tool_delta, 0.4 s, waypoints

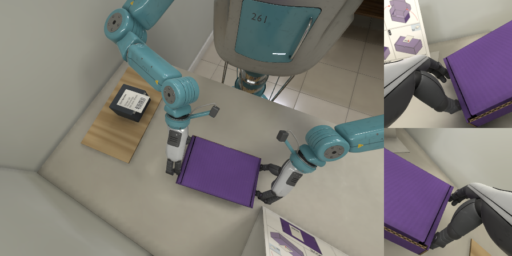R -85 534 121, 0 100 -1, -35 -1 -94, 93, tips 15 -7 124, 21 102 125, 4 101 125. L 154 600 46, -47 87 13, 22 -2 97, 58, tips 15 -10 125, 21 -82 126, 4 -83 125. Base. Camera 657, -10 93 37, 99 10 0

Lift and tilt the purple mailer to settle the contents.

R485511547501523501498t509501501i502498501m500500500 L517491504501479501486t501490499i500506499m500504499 B500500500
